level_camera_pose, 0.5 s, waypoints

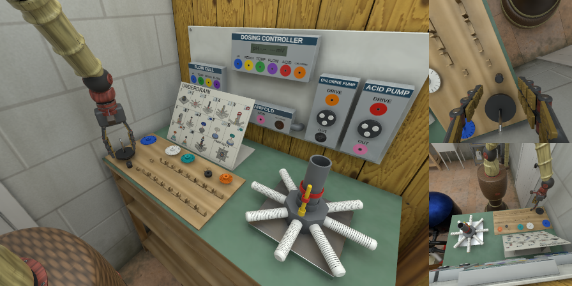R -387 462 666, 0 100 1, -86 0 -51, 68. Base. Camera 571, -2 56 83, 100 3 0
R403616417500600501414500449068 B500500500

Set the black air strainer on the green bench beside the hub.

R404635417500600501414500449034
